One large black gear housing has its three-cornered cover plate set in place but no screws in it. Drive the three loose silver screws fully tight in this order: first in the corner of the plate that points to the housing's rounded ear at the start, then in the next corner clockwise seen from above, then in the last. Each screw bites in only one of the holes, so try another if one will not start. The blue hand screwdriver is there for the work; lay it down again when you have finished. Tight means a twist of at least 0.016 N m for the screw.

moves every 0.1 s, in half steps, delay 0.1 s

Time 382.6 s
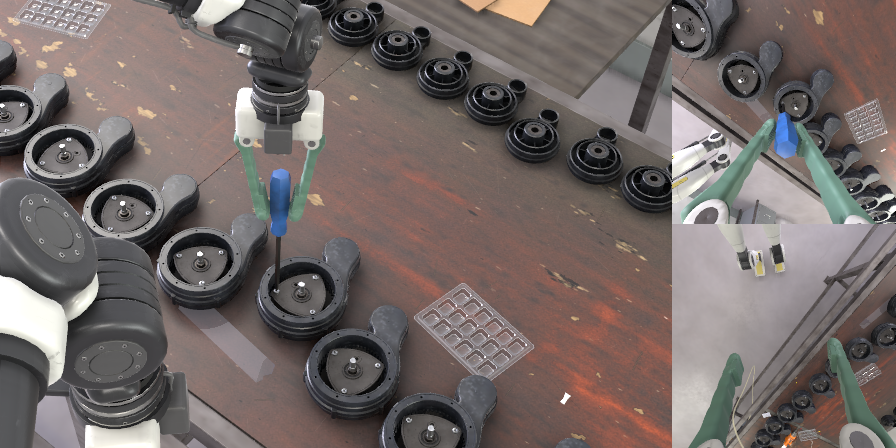C550 R468708354500600500489500599124e462626282 L492762477499599486599499486023e426649469

L494510502499608486500
L494510504499608486500
L494510506499610486500
L496510506501610486500
L496510506501612486500
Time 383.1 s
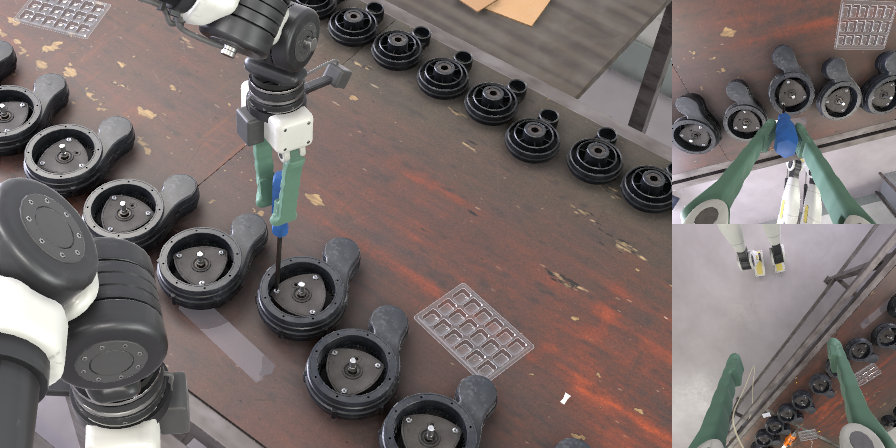C550 R468708354500600500489500599124e462626282 L491762478499599486539487409023e428643464

L498510506499614486500
L498510506499614486500
L500510506499608486500
L502510504499602486500e515500485
L502510504501598486500e512504493
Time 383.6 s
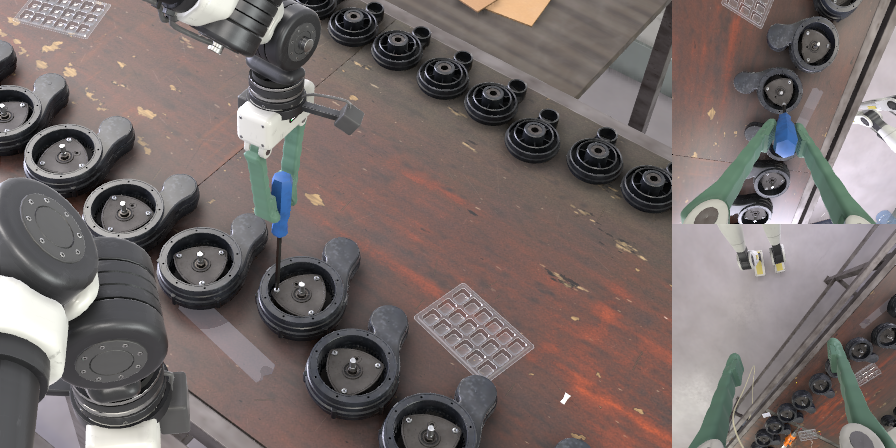C550 R468708354500600500489500599124e462626282 L490762480499599486431489428023e434639457

L504510504501594486500e506504498
L504510502499592488500e502506502
L504502502500566492500e498502502
L502494502500528496500
L498490500500472504500
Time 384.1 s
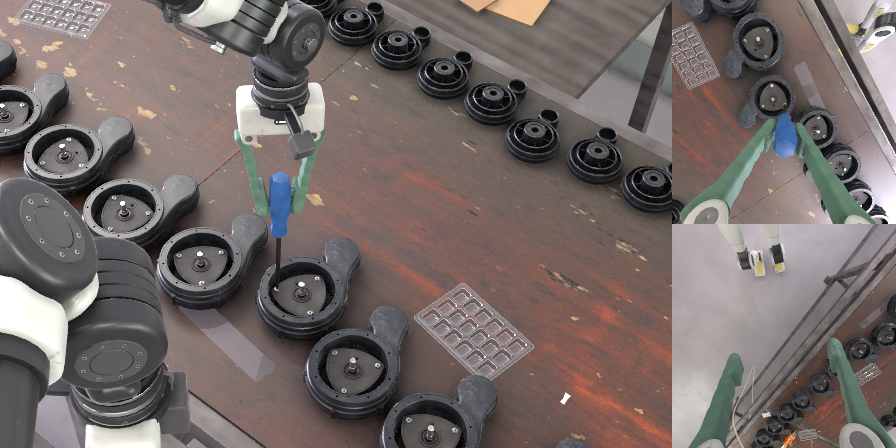C550 R468708354500600500489500599124e462626282 L491762480498599486400497492023e434639457

L496492498501418510500
L494496496503394514500
L494498496503390516500
L496500496501390516500
L498500496501390516500
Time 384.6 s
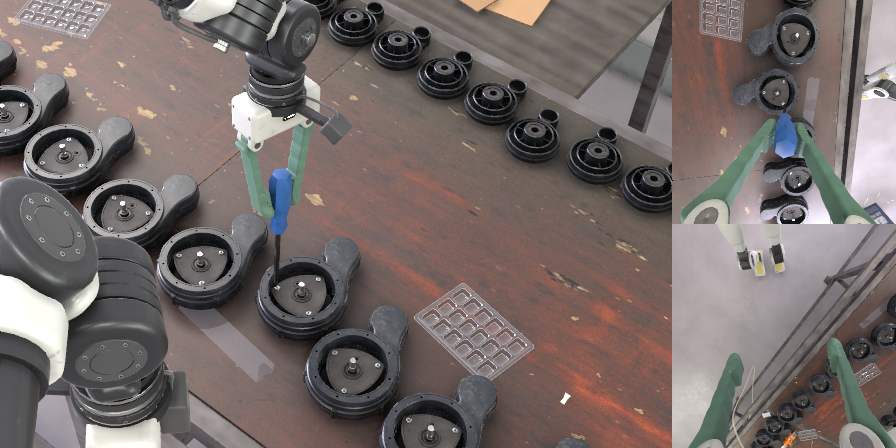C550 R468708354500600500489500599124e462626282 L490761480499599487438489423023e429641463

L500500496501392516500
L500500494501394514500
L500500494503396514500
L502498496503396514500
L502498496501396514500e491526521
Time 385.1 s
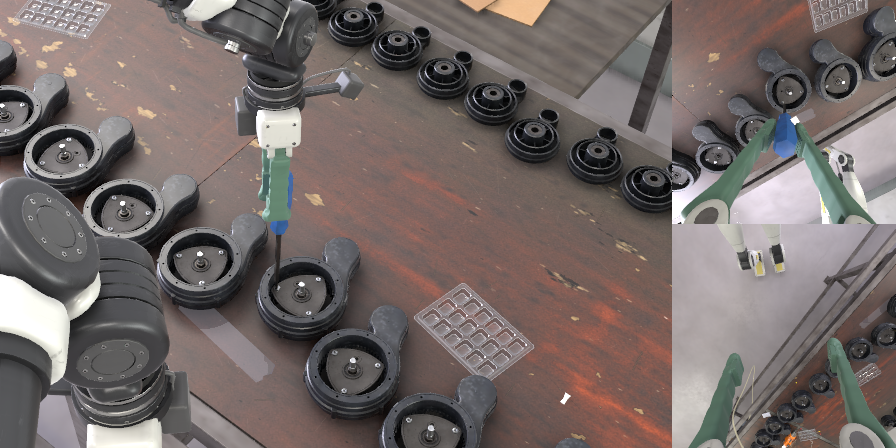C550 R468708354500600500489500599124e462626282 L490761478499599487535488407023e426646468

L504500496501396514500
L504500498501394516500
L504500498501394516500
L506500498501396514500
L504500500501398514500
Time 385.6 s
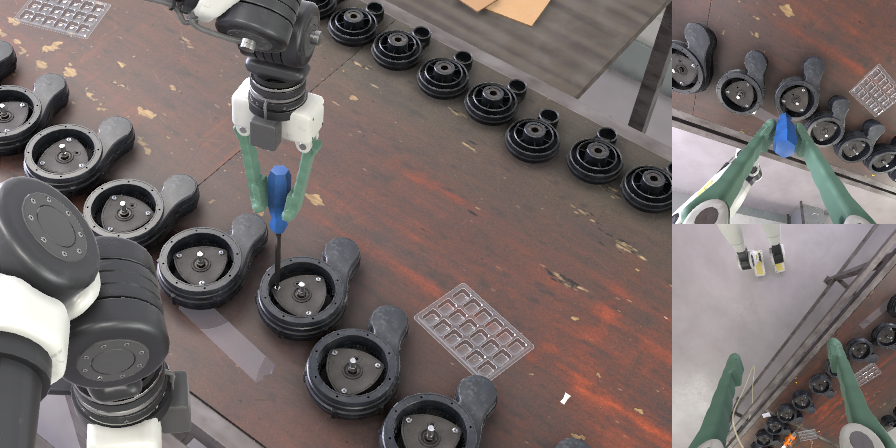C550 R468708354500600500489500599124e462626282 L491761478499599487596498471023e425652471

L504498502501398514500
L504500502501400514500
L504500502503400514500
L504500504503400516500
L502500504501400514500
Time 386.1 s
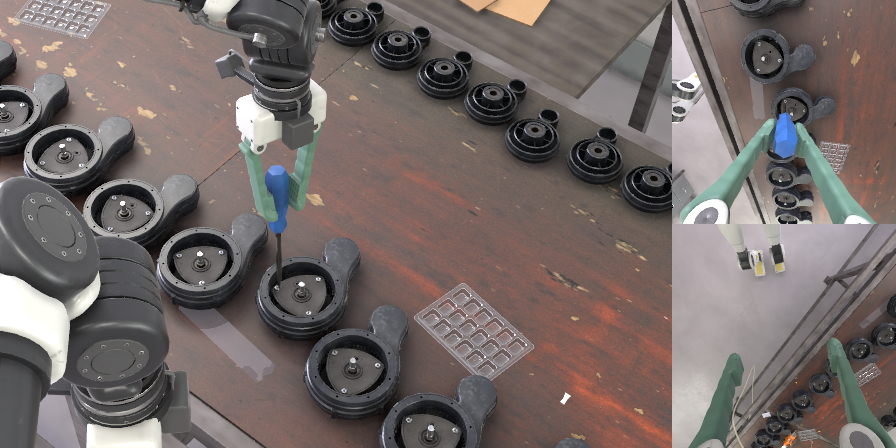C550 R468708354500600500489500599124e462626282 L492761478499599487577509563023e425657474

L502502504501400514500e499526510
L500500504501400514500
L498502506501400514500
L500500504501400514500
L498500504501400514500
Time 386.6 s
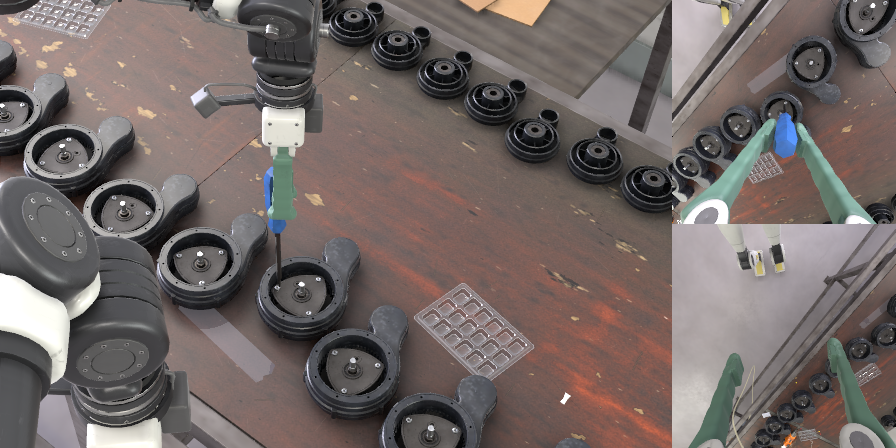C550 R468708355500600500489500599124e462626282 L493761479499599487491513599023e425663475

L496500504503400514500
L496500504503402514500
L496500504501406514500
L498500500500438508500
L500500500500476502500
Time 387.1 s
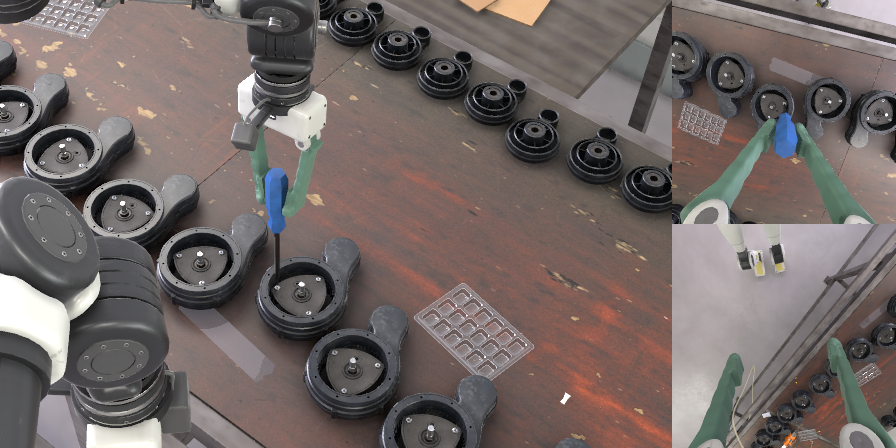C550 R468708354500600500489500599124e462626282 L492761480498599487414505550023e425666476

hold
hold
L498502500
L498506498
L498508498
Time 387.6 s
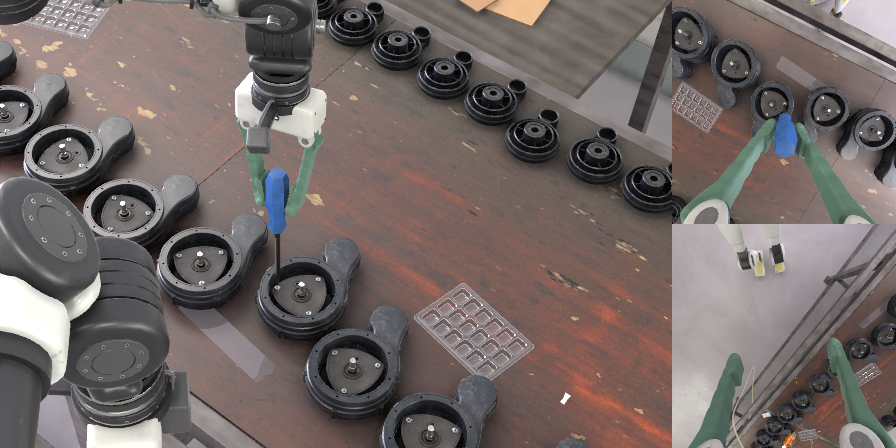C550 R468708354500600500489500599124e462626282 L492761480499599487409505541023e424667477

L500508500
L500506500
hold
hold
hold
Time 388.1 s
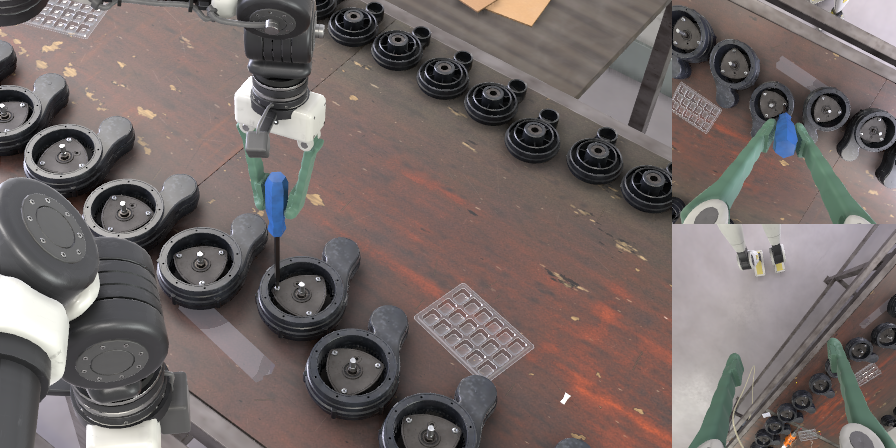C550 R468708354500600500489500599124e462626282 L492762480499599487409505541023e424667477

L502508500500510502500e512488491
L504512500500524500500e517478483
L504512498500556496500e515484487
L502512498499586490500e508486492
L502512500497600486500e502482494
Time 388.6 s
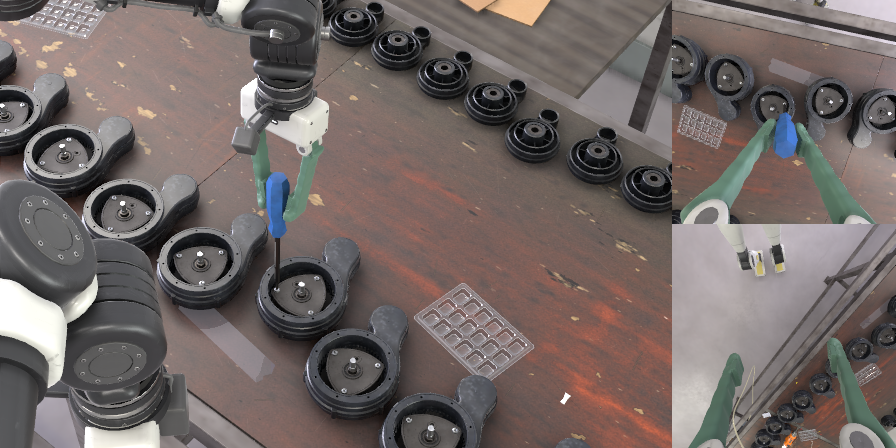C550 R468708354500600500489500599124e462626282 L493762480497599487425507566023e426664475

L498512500497604486500e502484494
L498510500499604486500e502484494
L498510498499604486500e502486494
L498510500497600488500e504490494
L496510500497590488500e502492496
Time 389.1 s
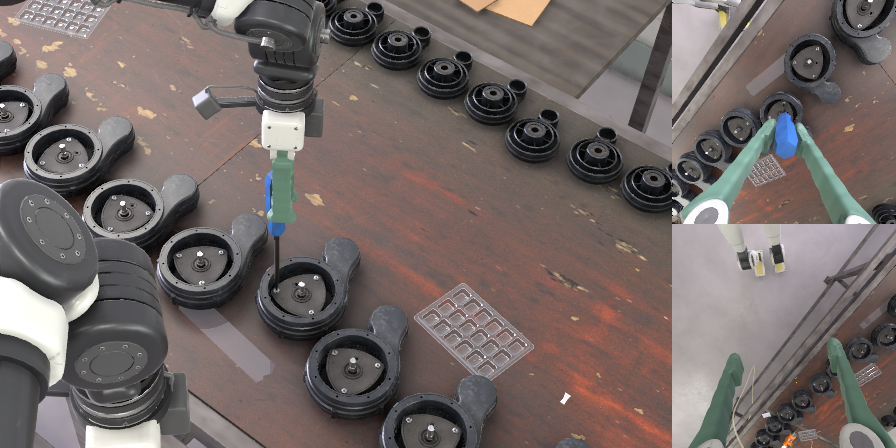C550 R468708354500600500489500599124e462626282 L493763479497599486523514596023e427658472

L498510500499584488500e500488496
L498510500499588488500
L498510500499600488500
L498510500499606486500
L498510500497608484500
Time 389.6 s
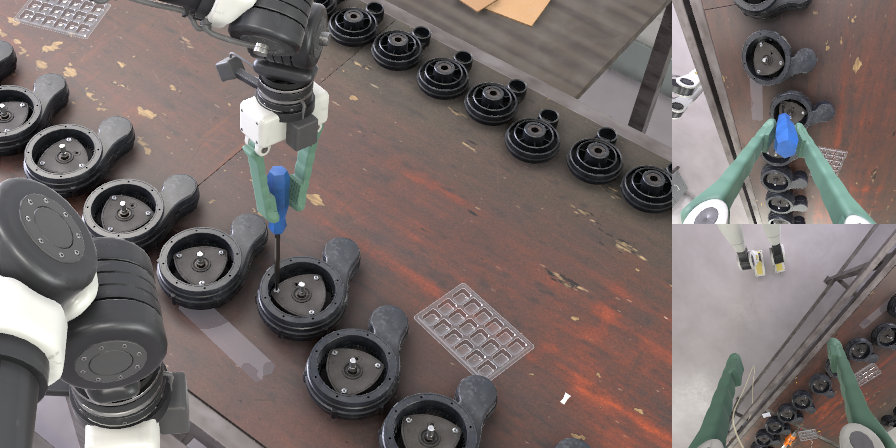C550 R468708354500600500489500599124e462626282 L492763479497599486585510551023e428654470

L496510500497608484500
L496510502497608486500
L496510502497610486500
L496510502497612486500
L496510500497612486500
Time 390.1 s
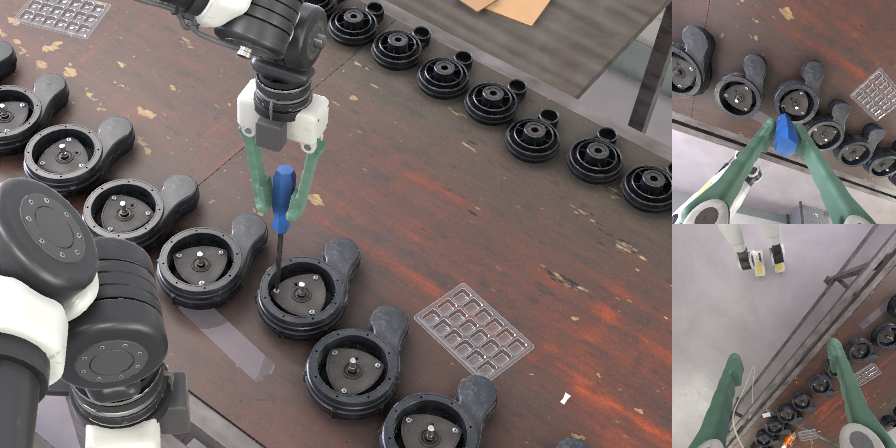C550 R468708354500600500489500599124e462626282 L492763479498599486588495453023e429648466

L496510502497614486500
L496510502497614486500
L498508502497614486500
L498508502499610486500
L498508502499602486500
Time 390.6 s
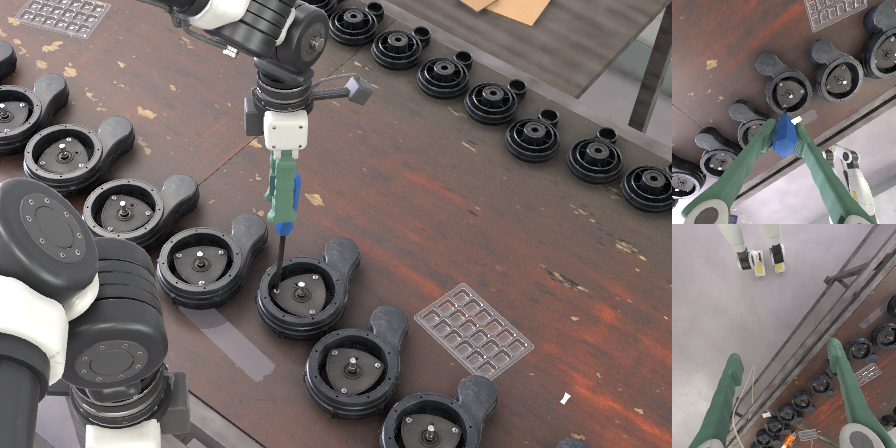C550 R468708354500600500489500599124e462626282 L492763480497599486500486401023e433642460

L498510502497598488500e513496483
L498510502497596488500e510502491
L498510502499594488500e504502498
L500510502499594488500e504504500
L500510502499596488500e506504498
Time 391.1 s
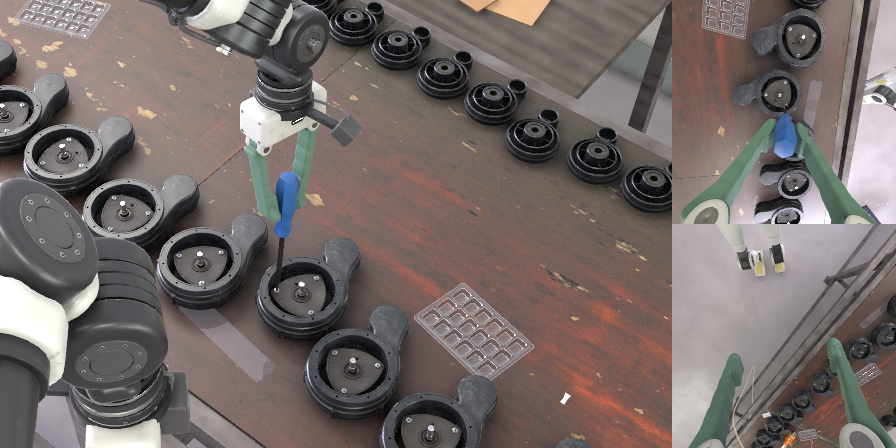C550 R468708354500600500489500599124e462626282 L492763480498599486420490440023e435641457

L500506500499586488500e504502498
L500498500500550494500
L498490502500506500500
L498488502500450508500
L498494500503406514500e483512525
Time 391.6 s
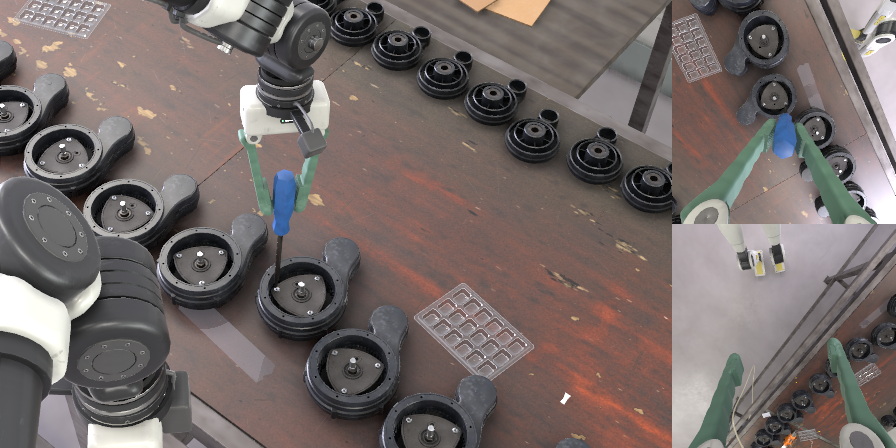C550 R469708355500600500489500599124e462626282 L492762481497599486403494477023e435640456

L498498498503388516500
L498500498503386516500
L498500500503388516500
L498500500505390516500
L498500498503390516500
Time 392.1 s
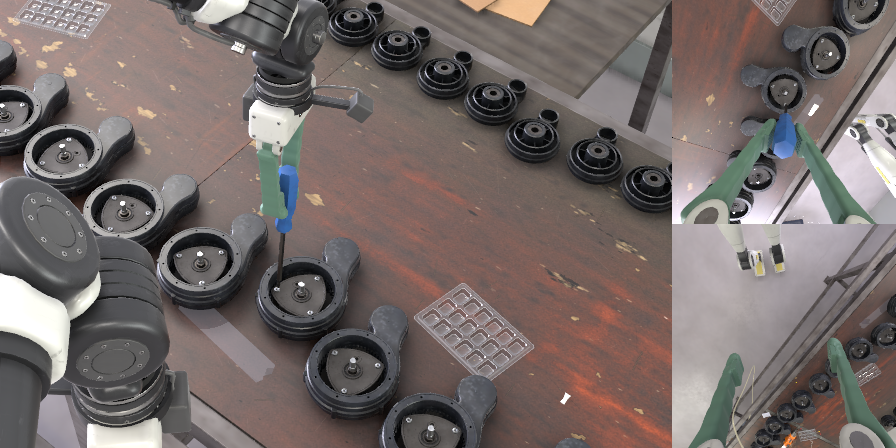C550 R468708354500600500489500599124e462626282 L492761480497599486474486404023e430644463

L500498496503392516500
L500500498503394516500
L500500498505394516500
L500500498503394514500
L500498498503396514500
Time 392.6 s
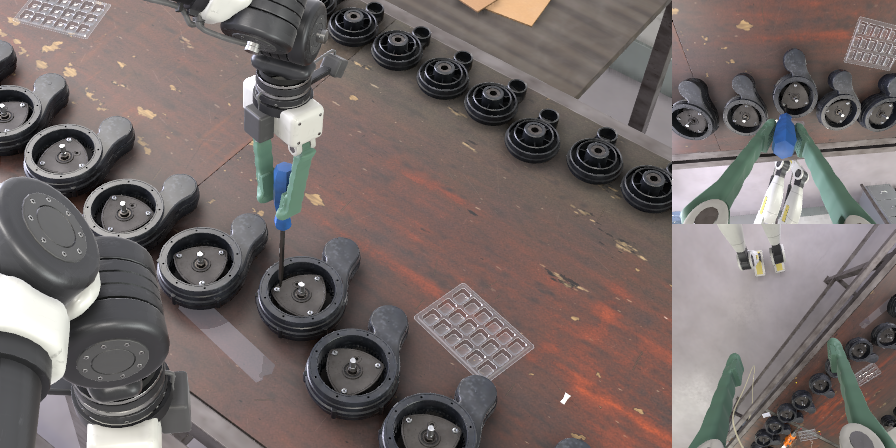C550 R468708355500600500489500599124e462626282 L492761480497599487570493429023e428649468

L500500498503396516500
L502500500503396516500
L502500500503396514500e493528516
L502500498503398514500
L500500500503400516500
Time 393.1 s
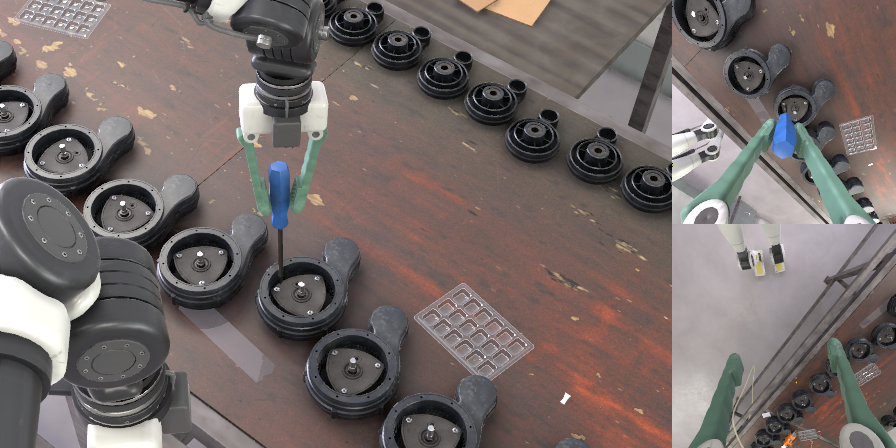C550 R469708354500600500489500599124e462626282 L492761479497599486597506522023e426656472

L502500500503400516500
L502500500503400514500
L502500500503400514500
L502500502503400514500
L500500502505400514500
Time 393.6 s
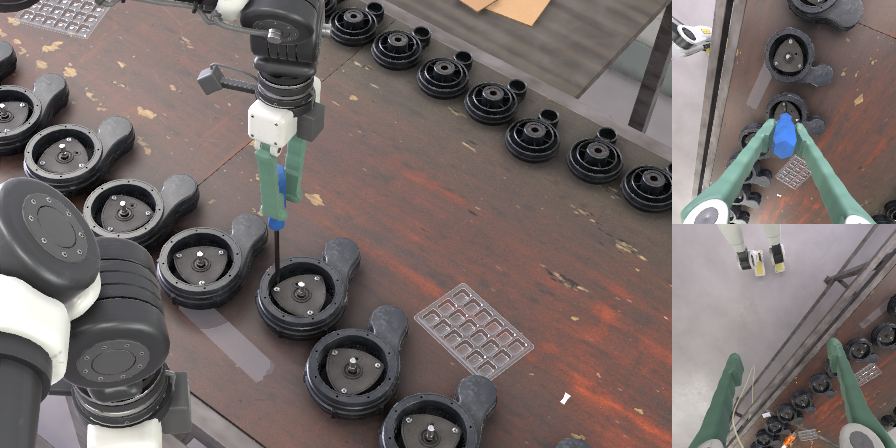C550 R468708354500600500489500599124e462626282 L493761479497599486537514592023e426661474

L500500502503400514500
L500500502503400514500
L500500502503402514500e500522506
L500500502503404514500
L498502502503404514500
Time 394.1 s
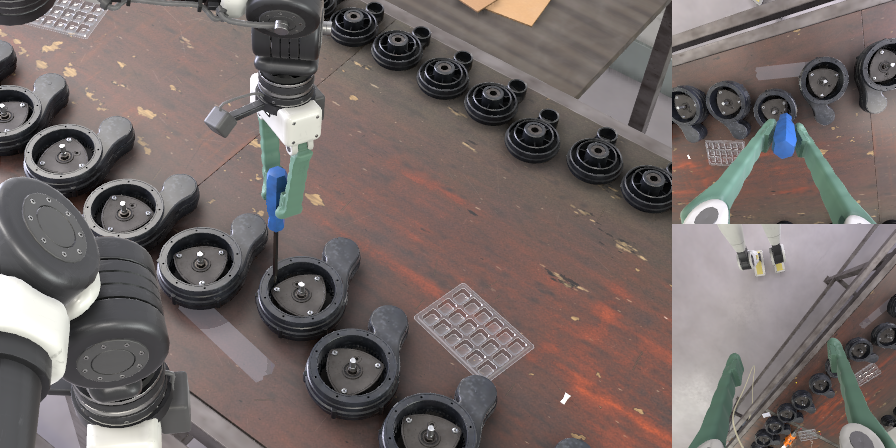C550 R468708354500600500489500599124e462626282 L493761480497599487445510583023e426666475

L500500500503404514500
L500498500503420510500
L498500500502456506500
hold
hold
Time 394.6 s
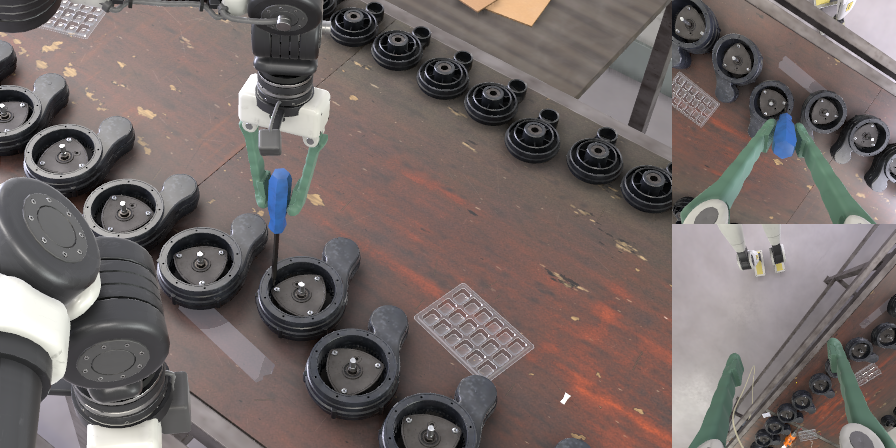C550 R468708354500600500489500599124e462626282 L492761480497599487405501532023e426668476

L504500498
L504502498
L504504498
L504504498e502492500
L502506498e500488500
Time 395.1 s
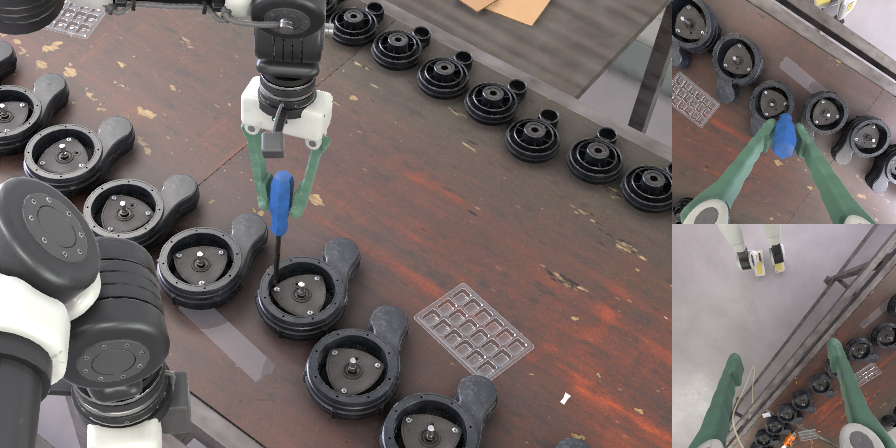C550 R468708354500600500489500599124e462626282 L493762480497599487405501532023e427668475

L500506498e500496500
Le500498500
L500506500
hold
hold
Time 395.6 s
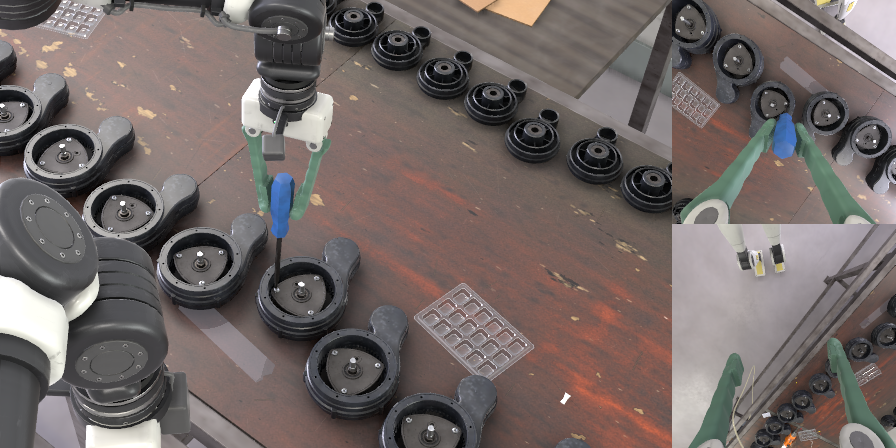C550 R468708354500600500489500599124e462626282 L493762480497599487405501532023e427667475

L500500500
L500496500
hold
Le500490498
L500498500
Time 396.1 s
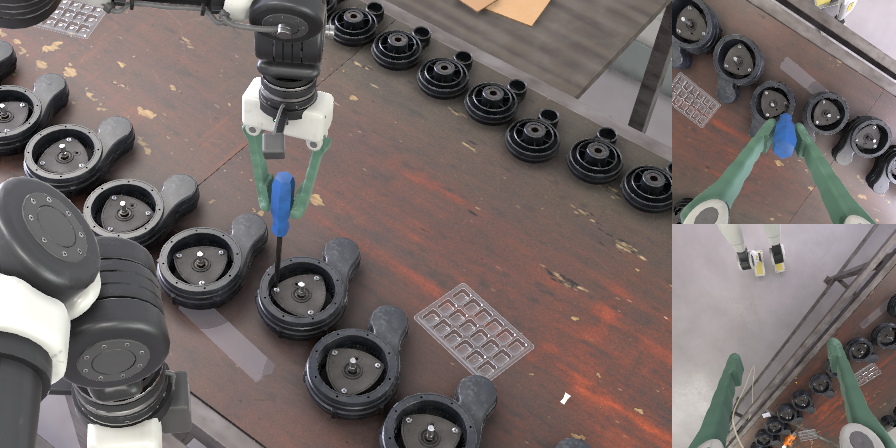C550 R468708355500600500489500599124e462626282 L493762480497599487405501532023e427666475

hold
hold
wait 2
Le500490498
hold
L502504498
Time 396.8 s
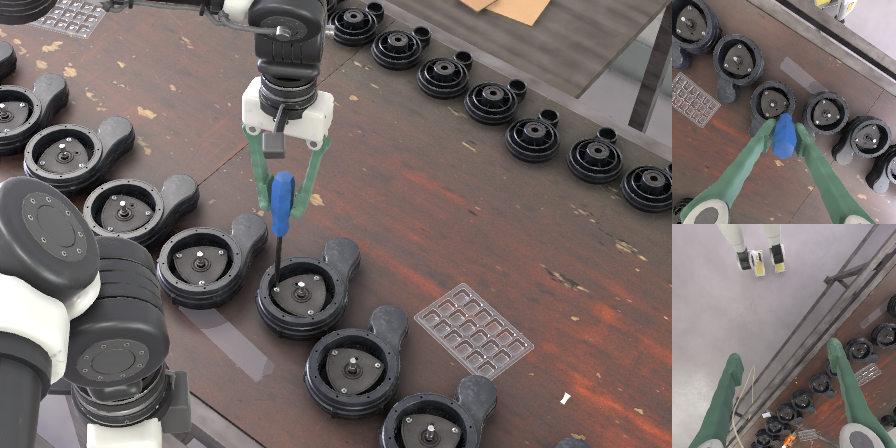C550 R468708355500600500489500599124e462626282 L493762480497599487405501532023e427664474

L500510500
hold
hold
hold
L498504498500508496500
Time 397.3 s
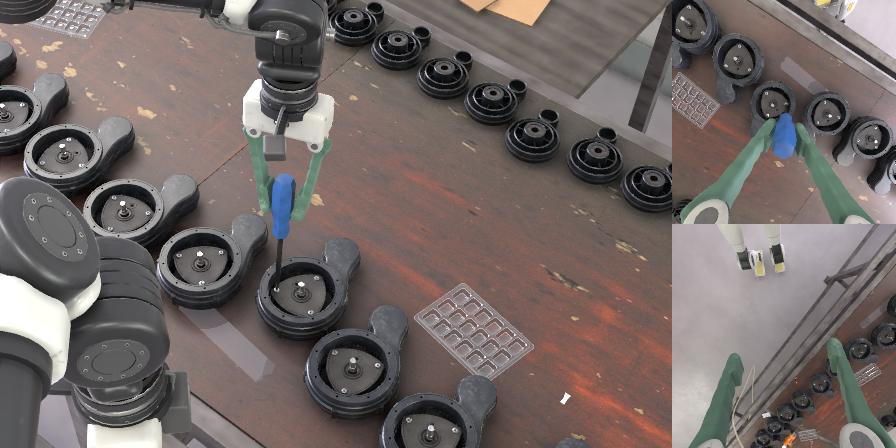C550 R468708354500600500489500599124e462626282 L493763480497599486405501532023e427664474

L496508498500524494500
L498510498497556490500
L500510496497584488500
L500508494499598488500
L500508494499604486500
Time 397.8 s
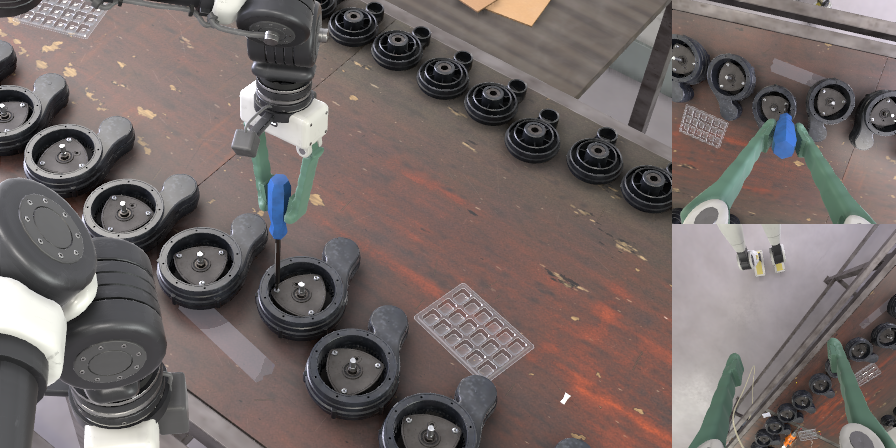C550 R468708354500600500489500599124e462626282 L493763479499599486425508566023e426663475

L498508496499606486500
L496508498499604486500
L494510498499604486500
L494510498499606486500
L494510500499606486500
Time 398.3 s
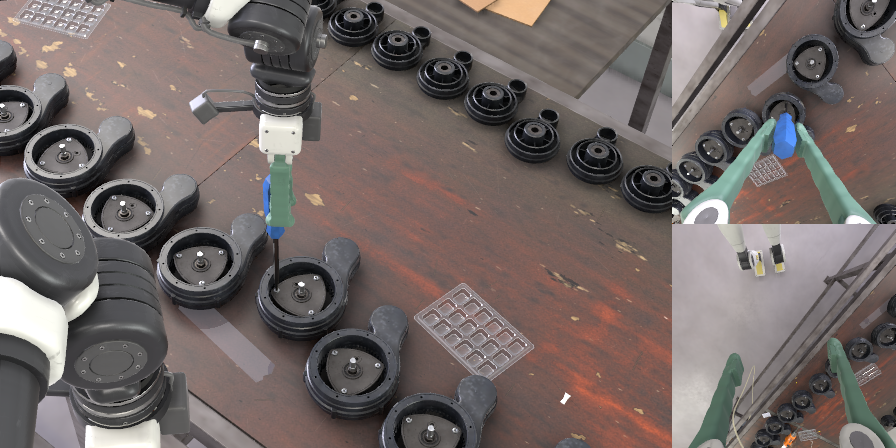C550 R468708354500600500489500599124e462626282 L492763478499599486514514598023e426657473

L494510500499604486500
L494510502499604486500
L498510502499606486500
L500510502499606486500
L502510500499606484500
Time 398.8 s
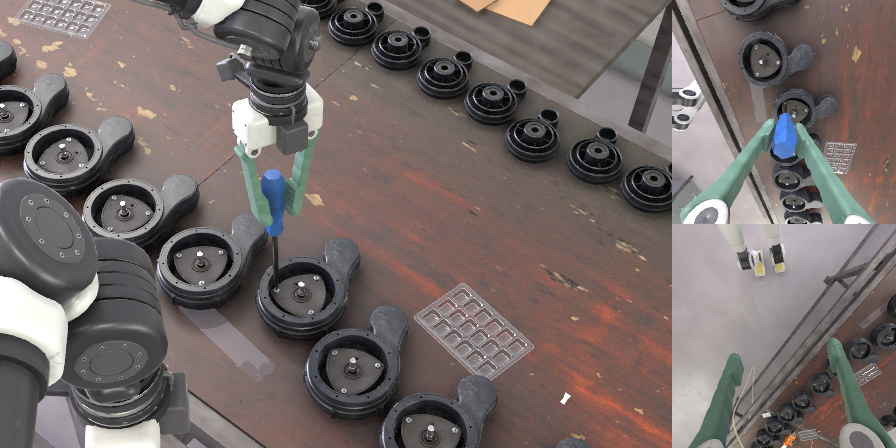C550 R468708354500600500489500599124e462626282 L491763478498599486591507540023e426650470

L502510498497608484500
L498508498497610484500
L496508502499610484500
L494508504499610484500
L496510504499610486500
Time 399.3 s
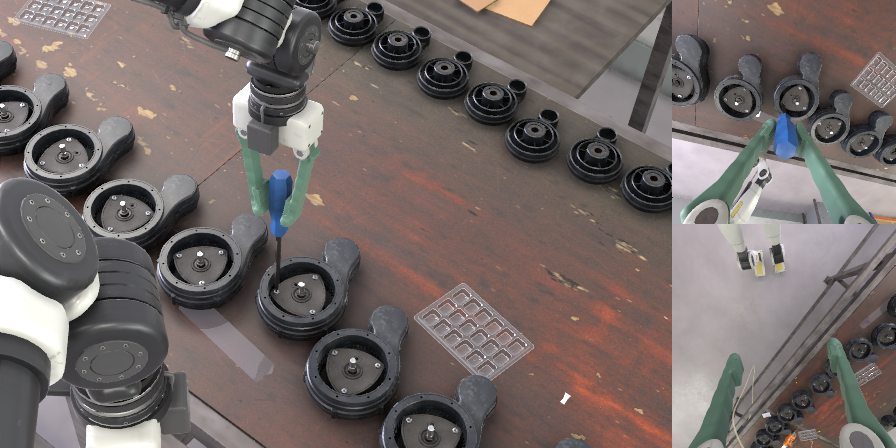C550 R468708354500600500489500599124e462626282 L491763478499599486582493443023e428644465

L496510504499612486500
L496510506499614486500
L496510506499610486500
L498510506499602486500
L500508506499596488500e513498485
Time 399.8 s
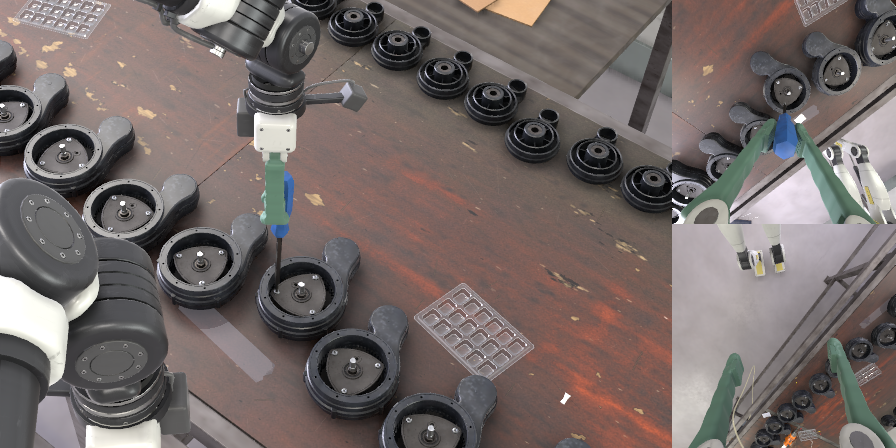C550 R468708354500600500489500599124e462626282 L490763479499599486481486403023e433639458

L502508506499592488500e510504493
L502508504499592488500e506504498
L502508504501592486500e504504500
L502508504501592486500e504506502
L502508502499588488500e504506500
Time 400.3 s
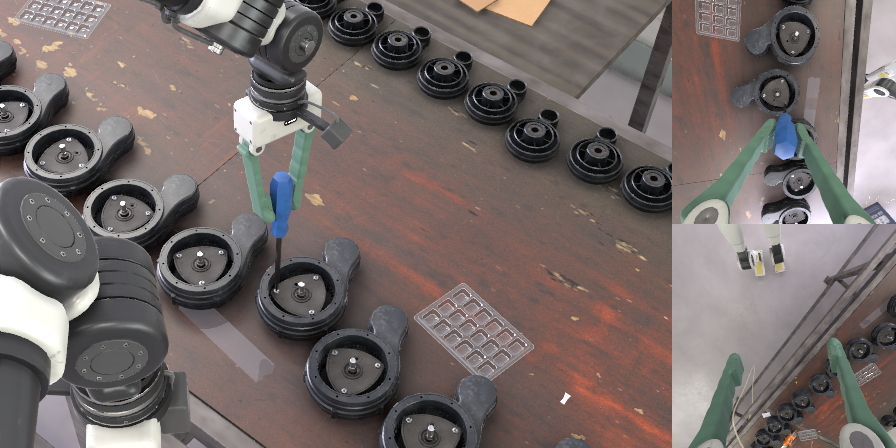C550 R468708354500600500489500599124e462626282 L491763480499599486412492454023e434640457

L502500502500558492500e502500498
L500490502500516498500
L498488500500460506500
L496492498503412514500
L496498496503390516500
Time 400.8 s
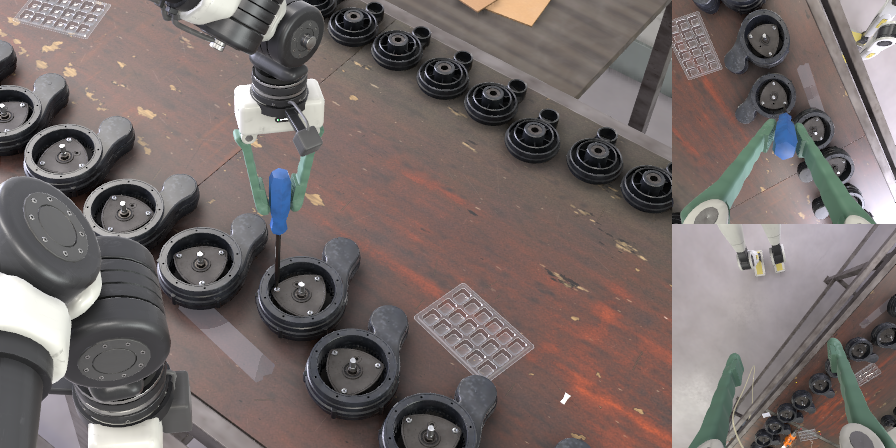C550 R469708355500600500489500599124e462626282 L491762481499599486404495472023e433639457

L498498496501386516500
L496500496501388516500
L498500496503390516500e483520527
L500500494503392516500
L500498494501392516500
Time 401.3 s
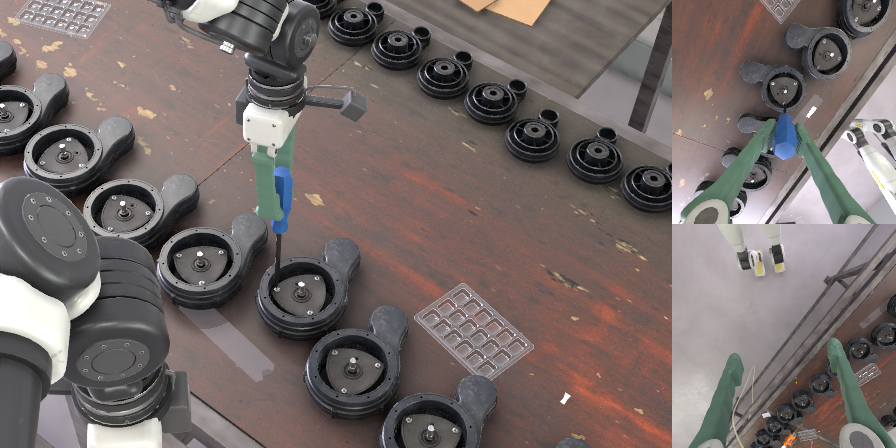C550 R468708354500600500489500599124e462626282 L490761479498599487490486401023e427644466

L502498494501392516500
L502500496503394514500
L502500496503396514500
L504498496501396514500
L504498498501396516500
